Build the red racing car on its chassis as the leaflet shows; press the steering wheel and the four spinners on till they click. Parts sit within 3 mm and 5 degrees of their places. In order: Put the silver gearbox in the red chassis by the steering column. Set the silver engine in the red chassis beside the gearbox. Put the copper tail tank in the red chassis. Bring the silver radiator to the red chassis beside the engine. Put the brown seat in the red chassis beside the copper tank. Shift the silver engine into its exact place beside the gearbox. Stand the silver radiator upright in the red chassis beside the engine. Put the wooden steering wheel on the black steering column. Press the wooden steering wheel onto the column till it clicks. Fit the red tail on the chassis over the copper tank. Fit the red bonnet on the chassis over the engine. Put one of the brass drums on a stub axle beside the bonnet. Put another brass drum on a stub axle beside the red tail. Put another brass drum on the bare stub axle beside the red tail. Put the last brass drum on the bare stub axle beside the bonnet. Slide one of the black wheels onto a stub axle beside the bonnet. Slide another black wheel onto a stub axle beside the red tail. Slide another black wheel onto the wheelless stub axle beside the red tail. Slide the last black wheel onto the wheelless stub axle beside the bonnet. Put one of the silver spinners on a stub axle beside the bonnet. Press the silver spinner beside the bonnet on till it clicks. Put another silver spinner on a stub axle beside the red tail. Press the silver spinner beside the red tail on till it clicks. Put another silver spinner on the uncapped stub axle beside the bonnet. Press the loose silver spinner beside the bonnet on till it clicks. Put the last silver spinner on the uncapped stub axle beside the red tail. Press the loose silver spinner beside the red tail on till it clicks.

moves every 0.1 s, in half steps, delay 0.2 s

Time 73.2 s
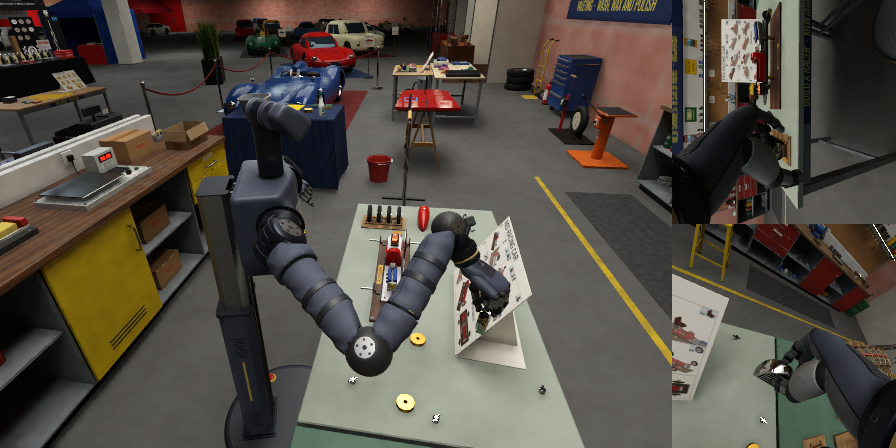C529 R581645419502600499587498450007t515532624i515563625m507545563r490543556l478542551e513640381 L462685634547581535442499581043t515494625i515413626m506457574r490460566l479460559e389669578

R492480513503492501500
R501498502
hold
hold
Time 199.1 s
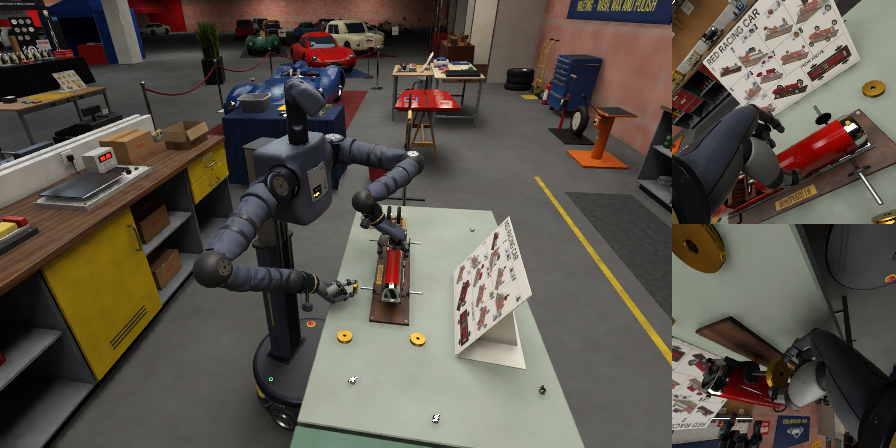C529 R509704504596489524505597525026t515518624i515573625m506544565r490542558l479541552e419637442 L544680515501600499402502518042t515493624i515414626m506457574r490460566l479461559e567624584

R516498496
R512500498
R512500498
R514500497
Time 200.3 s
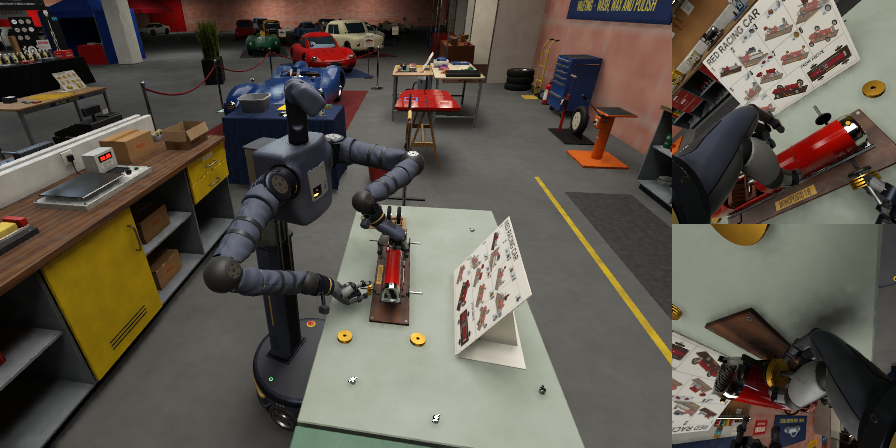C529 R522704501596489527504597525026t515518624i515573625m506544565r490542558l479541552e425640441 L544680515501600499402502518042t515493624i515414626m506457574r490460566l479461559e567624584

Rt501509499i501491499
Rt500508499i500492499m500500499
Rt500506499i500494499
Rt500502500i500498500m500500499
Rt500499500i500501500m500500501
Rt501498500i501502500m500500501
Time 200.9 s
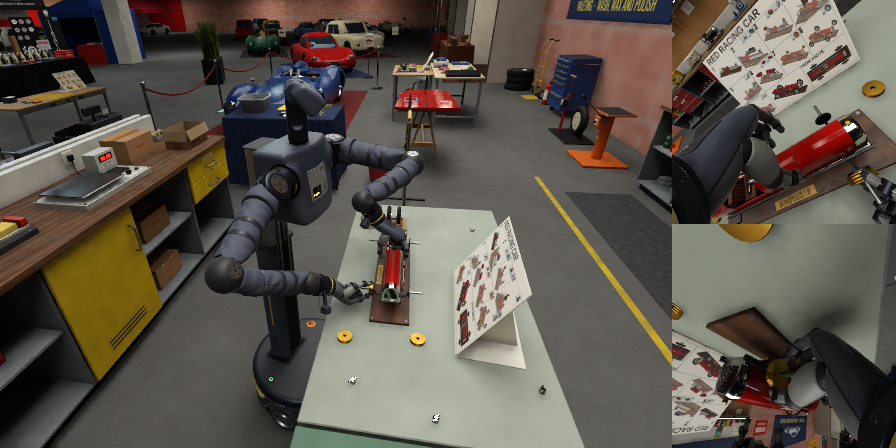C529 R522704501596489527504597525027t514517624i515573626m506544564r490542558l479541552e426640441 L544680515501600499402502518042t515493624i515414626m506457574r490460566l479461559e567624584

Rt501496500i501503500
R500500500t500495500i500504500
Rt500496500i500507500m500499504r500500502l500499502
Rm500500506l501497503
Rm500500506r500498506l501498504
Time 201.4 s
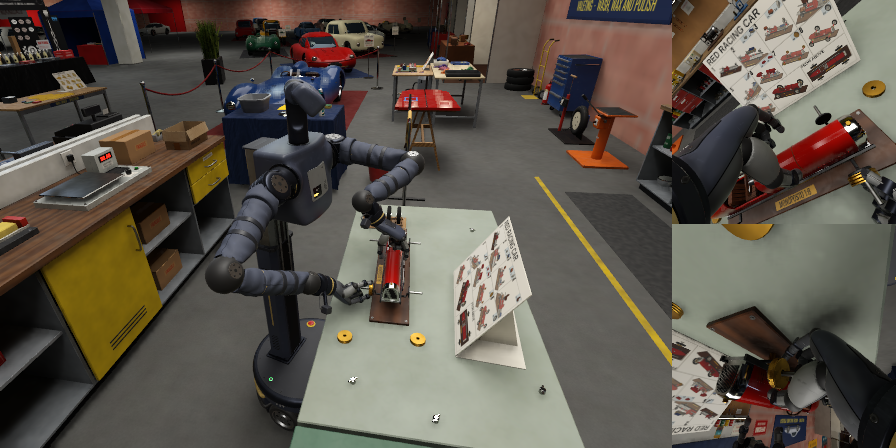C529 R523704501596489527504597525033t515513624i515577626m506544565r490542558l479541552e426640441 L544680515501600499402502518042t515493624i515414626m506457574r490460566l479461559e567624584

Rm500500503l501498503
Rm500500503r500499505l500500502
R492500503m500500504r500500502l500500502
R482500504r500500502
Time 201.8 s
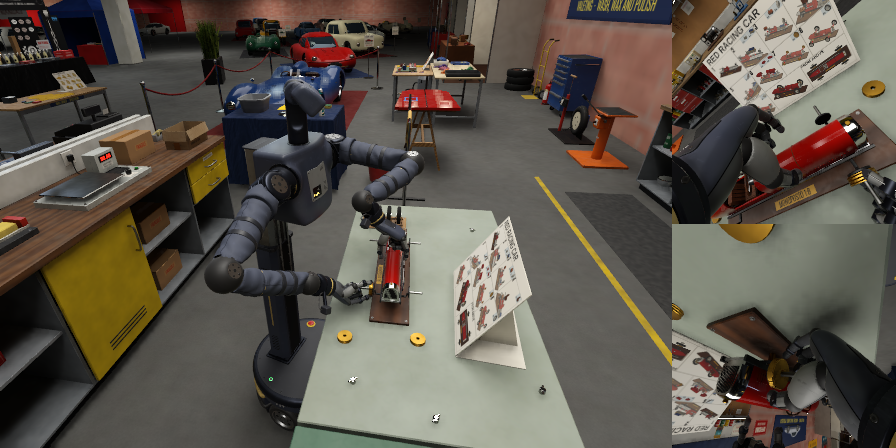C529 R522704501596489527504597525036t515511624i515582626m506544571r490540563l479539557e426640441 L544680515501600499402502518042t515493624i515414626m506457574r490460566l479461559e567624584

R473500508m500500504l500500502
R465498508m500500501
R452498509
R446500509m500500499
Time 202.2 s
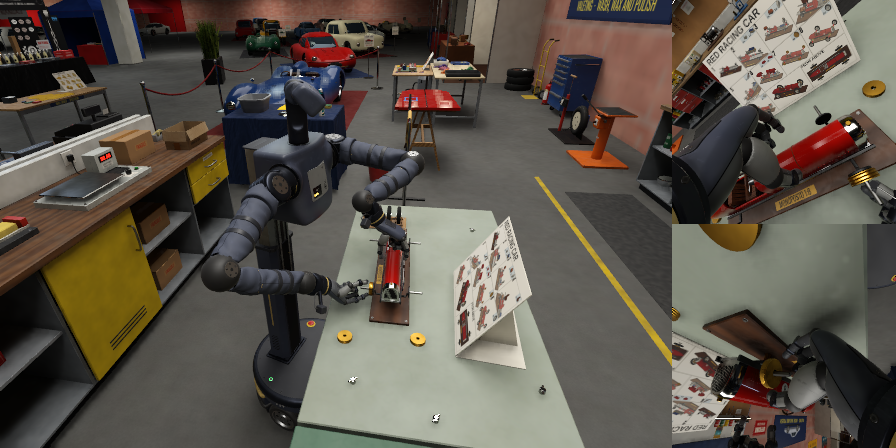C529 R517704502596489527504597525036t515511624i515582626m506543575r490540566l479539559e422639442 L544680515501600499402502518042t515493624i515414626m506457574r490460566l479461559e567624584

R462500507
hold
hold
hold
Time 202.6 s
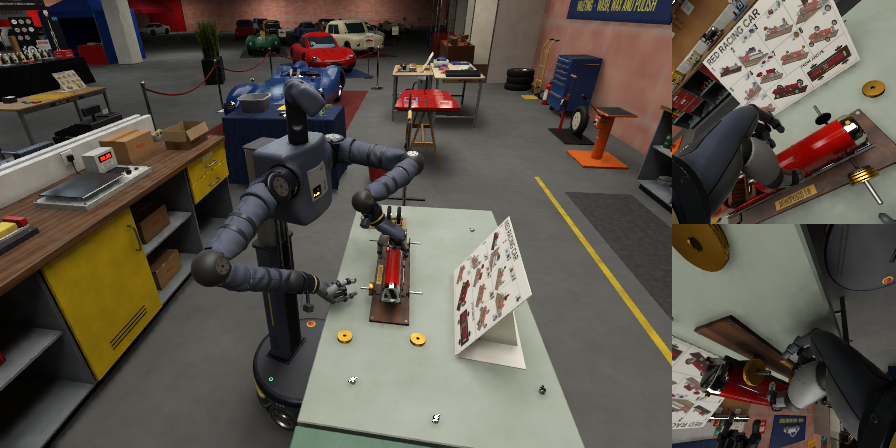C529 R509704503596489527504597525036t515511624i515582626m506544575r490540566l479539559e418636443 L544680515501600499402502518042t515493624i515414626m506457574r490460566l479461559e567624584

R515484482501510504500t500498500i500503500
R528468460501520508500
R539472442504528516500t500498500
R545486431506534521500
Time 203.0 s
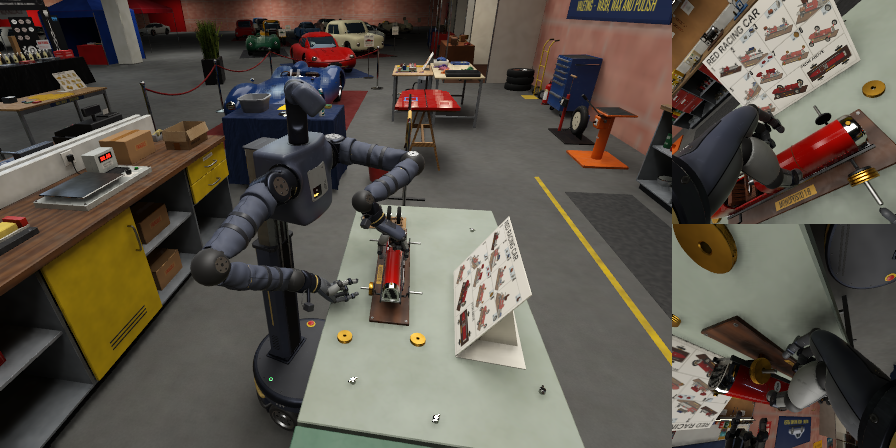C529 R511702500597491521503597525038t515511624i515584626m506543575r490540566l479539559e418635442 L544680515501600499402502518042t515493624i515414626m506457574r490460566l479461559e567624584

R543498429509538526500t500499500
R535508437515542531500
R526508448522542532500
R519506459528540530500e530492489
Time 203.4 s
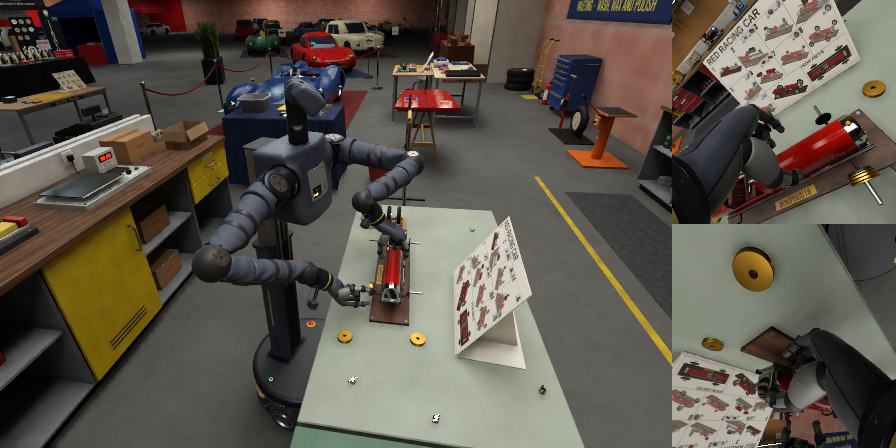C529 R521700484600508495494595531040t515509624i515585626m506543575r490540566l479539559e420631441 L544680515501600499402502518042t515493624i515414626m506457574r490460566l479461559e567624584

R519500464534538528500
R522496467538536523500
R525496470543534519500
R527496469548532515500
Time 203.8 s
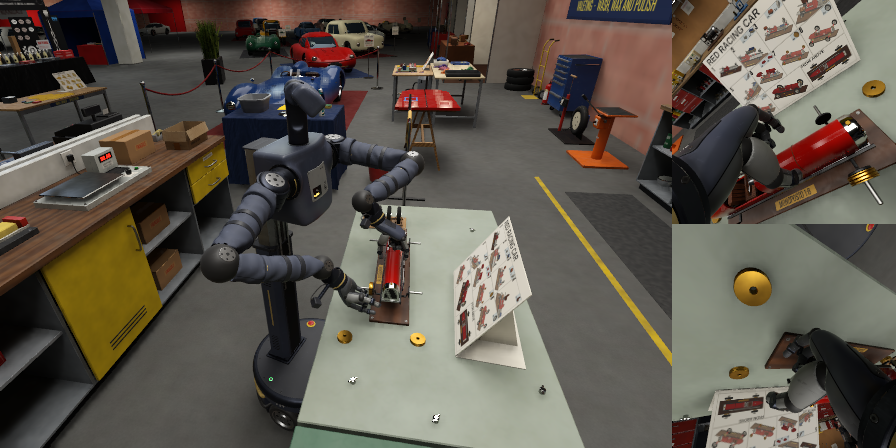C529 R525701474590533472486583554040t515509624i515585626m506543575r490540566l479539559e426630439 L544680515501600499402502518042t515493624i515414626m506457574r490460566l479461559e567624584

R530498472548530510500
R532502476550528508500
R531508480549524506500
R531514485550522503500
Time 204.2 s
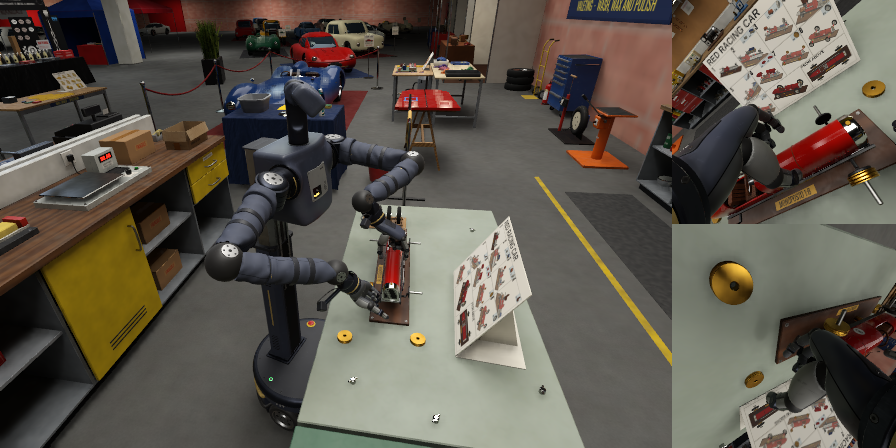C529 R531702467578553467495557582040t515509624i515585626m506543575r490540566l479539559e429629438 L544680515501600499402502518042t515493624i515414626m506457574r490460566l479461559e567624584

R535516485551520501500e515526501
R541518483552518496500e517544505
R541520485545516495500e517548507
R544520486533514492500
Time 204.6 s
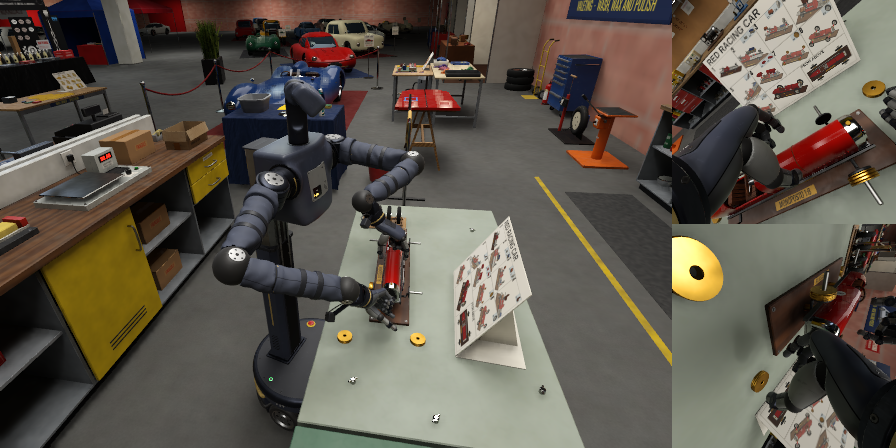C529 R540706463572566480511517598040t515509624i515585626m506543575r490540566l479539559e434634438 L544680515501600499402502518042t515493624i515414626m506457574r490460566l479461559e567624584

R533516490519508495500
R514508497508504497500
hold
R498498501
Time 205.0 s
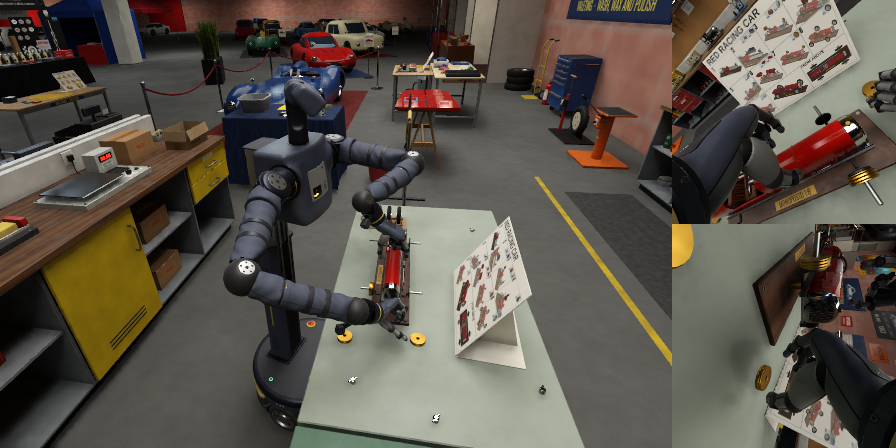C529 R547709461573567486518500598040t515509624i515585626m506543575r490540566l479539559e438641439 L544680515501600499402502518042t515493624i515414626m506457574r490460566l479461559e567624584

hold
hold
hold
R499500503
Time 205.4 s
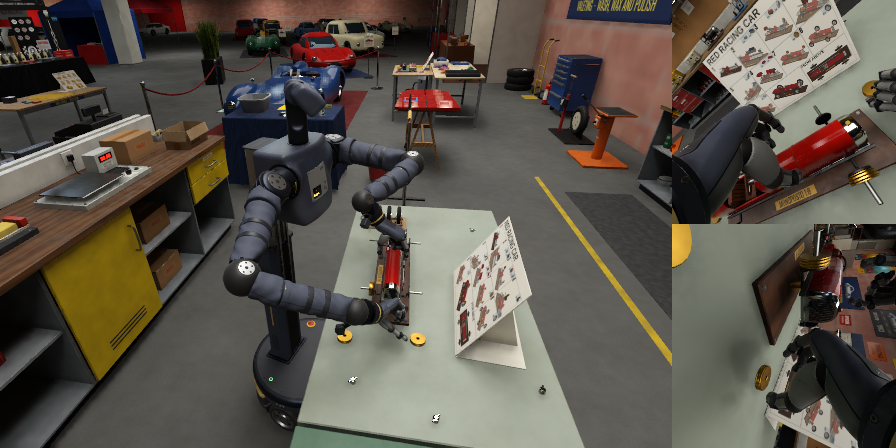C529 R546709461573566486519500598040t515509624i515585626m506543575r490540566l479539559e438641440 L544680515501600499402502518042t515493624i515414626m506457574r490460566l479461559e567624584

R499500503500498500500
hold
R500500500
hold
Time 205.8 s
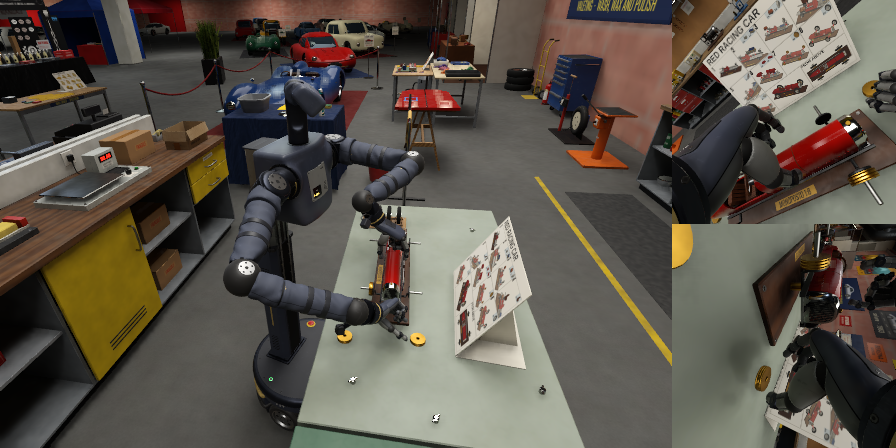C529 R546709461574566487518500598040t515509624i515585626m506543575r490540566l479539559e438641440 L544680515501600499402502518042t515493624i515414626m506457574r490460566l479461559e567624584

R504504499
R518518496
R530530494501500502500
R534534494
R531530493
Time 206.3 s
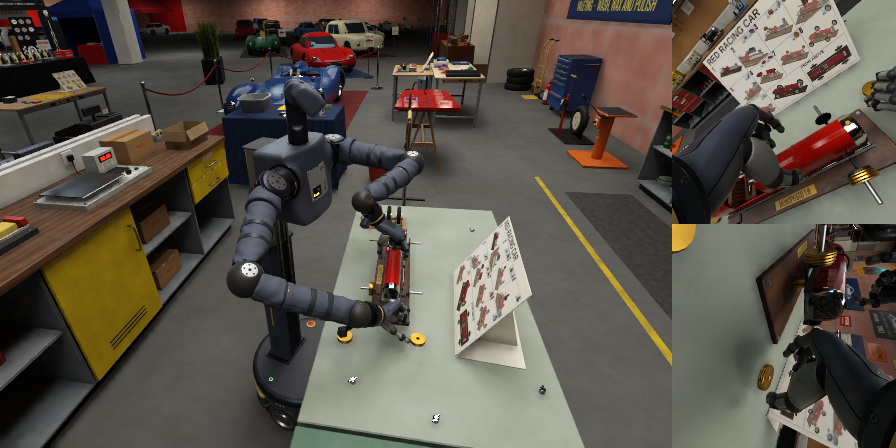C529 R549712461573566487518500598040t515509624i515585626m506543575r490540566l479539559e440643440 L544680515501600499402502518042t515493624i515414626m506457574r490460566l479461559e567624584

R526522495
R518514498
R508508499
hold
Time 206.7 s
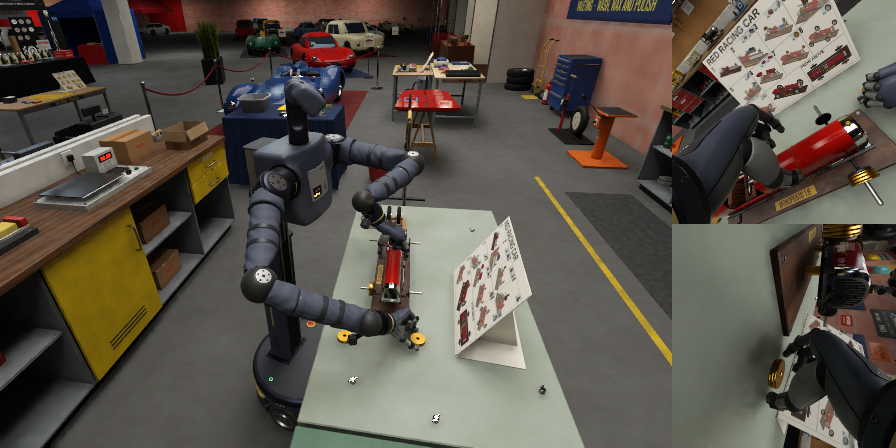C529 R556718459573567487518500598040t515509624i515585626m506543575r490540566l479539559e448650442 L544680515501600499402502518042t515493624i515414626m506457574r490460566l479461559e567624584

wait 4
R499500498i500499499
hold
hold
hold
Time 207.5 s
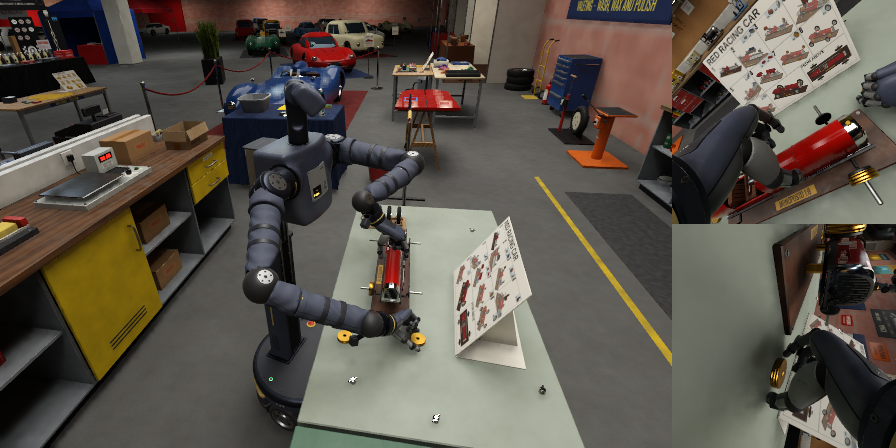C529 R556719459573567487518500598040t515509624i515585625m506543575r490540566l479539559e448650442 L544680515501600499402502518042t515493624i515414626m506457574r490460566l479461559e567624584

Rt501501500i500498500
Rt501505500i500494500
Ri500494501
Ri500495500
Rt500504500i500495500
Ri500495500
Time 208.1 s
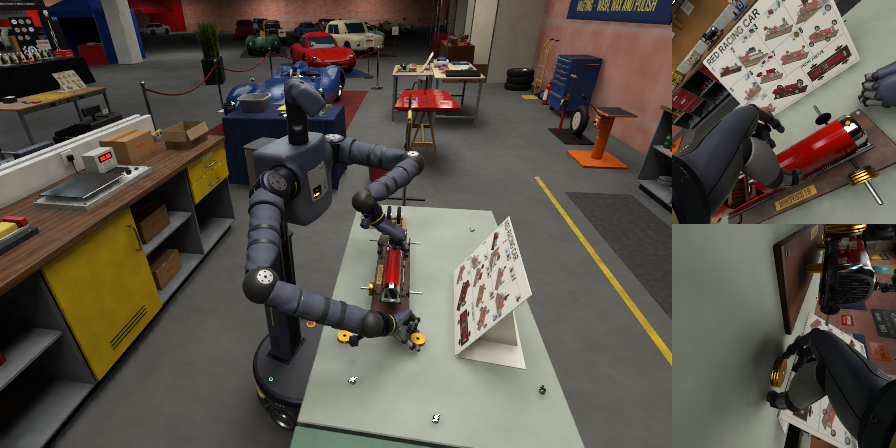C529 R556719459573567487518500598035t515512624i515579625m506543575r490540566l479539559e448650442 L544680515501600499402502518042t515493624i515414626m506457574r490460566l479461559e567624584

Rt500504500
Rt501504500i500496500
Rt500504500i500495500
Rt501500500i500499500
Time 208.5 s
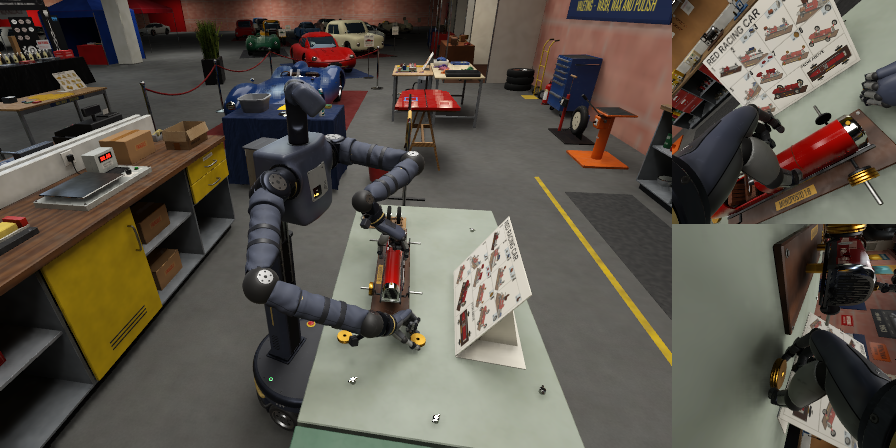C529 R556719459573567487518500598028t514516624i515575625m506543574r490540566l479539559e448650442 L544680515501600499402502518042t515493624i515414626m506457574r490460566l479461559e567624584

Rt501506499i501494499m500500499r500500499
Rt501511499i501489498m500500497r500500497l501501498
Rt501515498i502486497
Rm500500497r500500497l501500497
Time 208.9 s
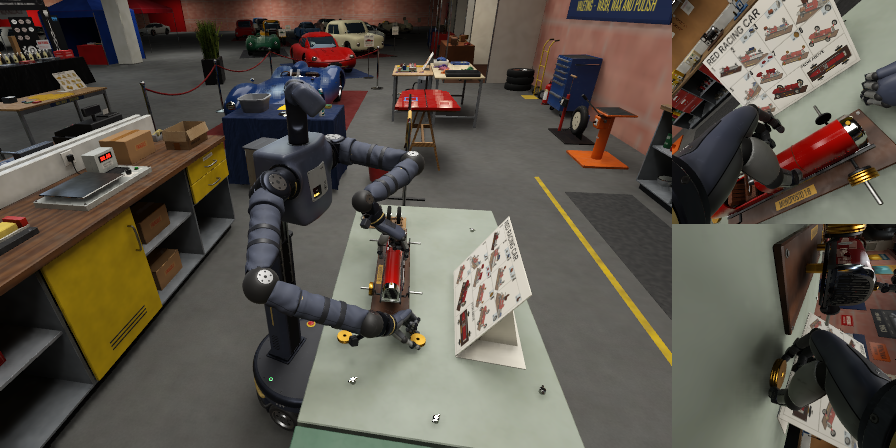C529 R556718459573567487518500598026t515517624i515573625m506543574r490540566l479539559e448650442 L544680515501600499402502518042t515493624i515414626m506457574r490460566l479461559e567624584

Rt502515497i502485497m500500497r500500497l500500498
Rt501515497m500500497l500500498
R500502500m500500497r500500497l500500498
Rm500500497r500500497l500501498
R500484500 L500486500e499488498
R500458500t501512499i501487498m500500497r500501497l500501498 L500468500e501460497
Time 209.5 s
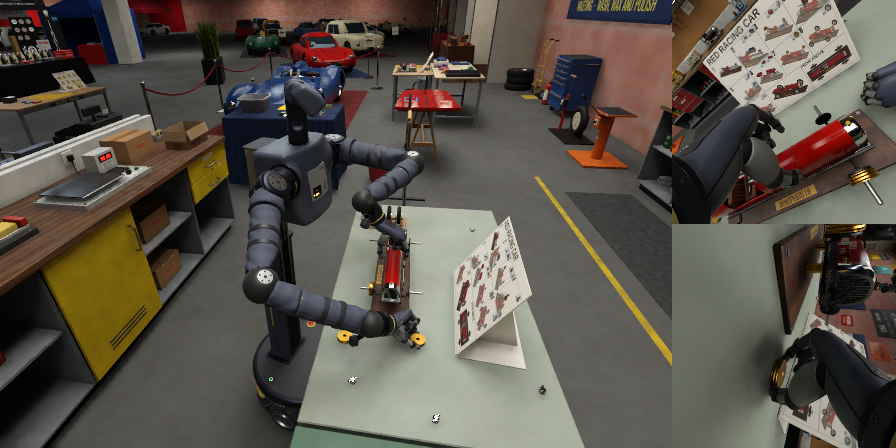C529 R556718459573567487518500598025t515518624i515573625m506543568r490540561l479539555e448650442 L544680515501600499402502518042t515493624i515414626m506457574r490460566l479461559e567624584

R502428499t501507499i501491499m500500497l500501498 L500448500e497428499
R499406503t501506500i501493499m500501498 L498432501e496420501
R499392503i501493499r499502500 L498444501e498444505
R500386500t500507499 L499474503e499480503
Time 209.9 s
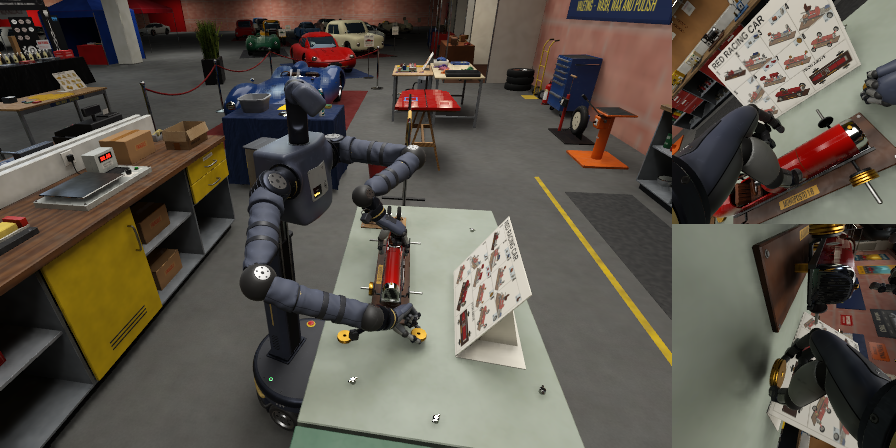C529 R556710459573567487518500598025t515518624i515573625m506544565r491541557l479541553e446645440 L544674515501600499402502518042t515493624i515414626m506457574r490460566l479461559e567615583

R501420502m500500501l500500501 L501496502
R502466499
R502494499t500509499i501492499
Rt500507499i500493499
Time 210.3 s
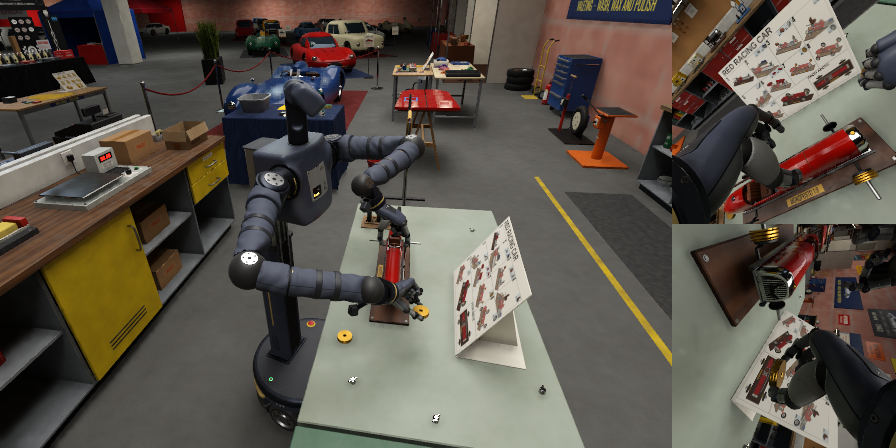C529 R556688459573567486518500598026t515517625i515573626m506544564r490542557l478541552e443634438 L544666515501600499402502518042t515493624i515414626m506457574r490460566l479461559e567608584

hold
hold
hold
R501498502
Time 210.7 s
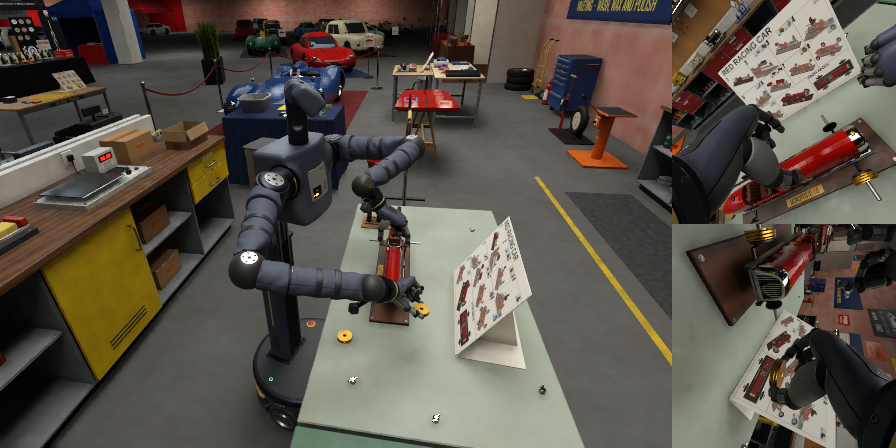C529 R556687459573567487518500598026t515518624i515573626m506544565r490543558l478541553e443634438 L544667515501600499402502518042t515493624i515414626m506457574r490460566l479461559e567608584

hold
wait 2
B500500503
B498500511
B497500523
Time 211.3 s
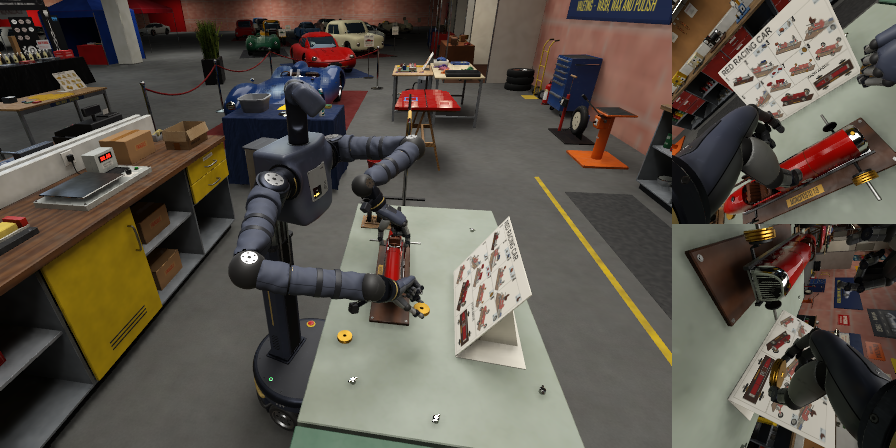C529 R556687459573567487518500598026t515518624i515573626m506544565r490543558l478541553e443634438 L544667515501600499402502518042t515493624i515414626m506457574r490460566l479461559e567608584

R501498504 B495500535
R502498506 B494500546
L502500506 B493500554
R501500504 B492500562
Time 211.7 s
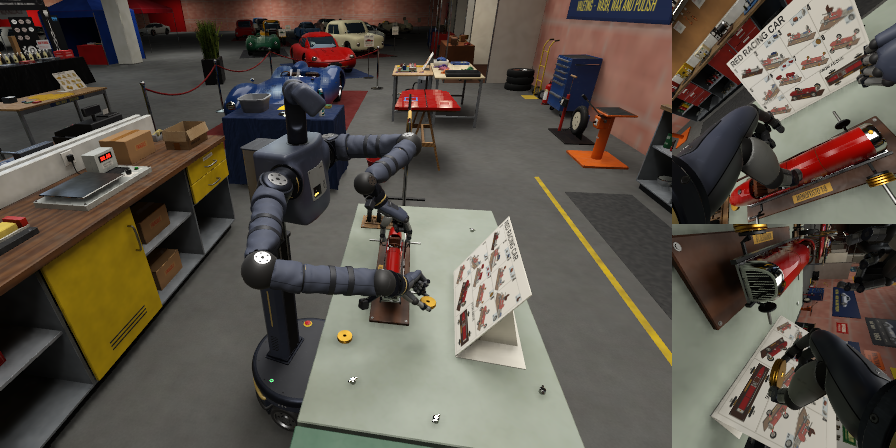C529 R564687469574567493510500600026t515518624i515573626m506544565r490543558l478541553e450634438 L547667523501600499400502510042t515493624i515414626m506457574r490460566l479461559e565608591

B491499568
Rt499507499 L500498500500498500500 B490499573
L499498503 B490499575
B490499576
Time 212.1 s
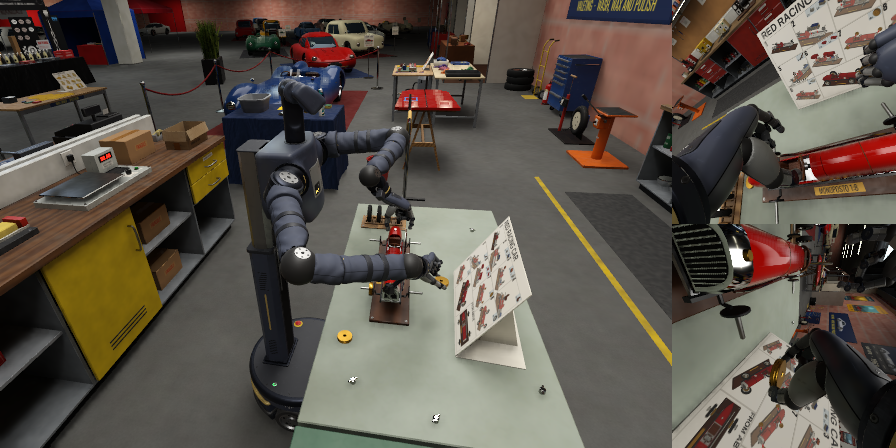C529 R580687494574567508490500599026t515518624i515573626m506544565r490543558l478541553e473634441 L553667544502600500401502490042t515493624i515414626m506457574r490460566l479461559e557609614

B490499575
L500500500 B490499573
B490499569
B491499564
